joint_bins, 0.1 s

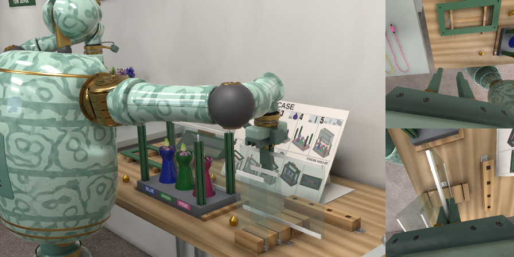R joints 113 80 -108 114 -122 103 -87, 415 -410 171, 0 0 -100, 100 -3 0, 3. L joints 137 77 -107 111 154 -134 64, 402 408 317, 0 0 -100, -34 -94 0, 34. Torso joints 291. Base. Camera -521 -1230 600, 62 74 -24, 76 -65 -5

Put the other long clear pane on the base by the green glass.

129 128 129 128 128 130 127 0 128 128 128 128 128 128 128 78 128 128 128 128
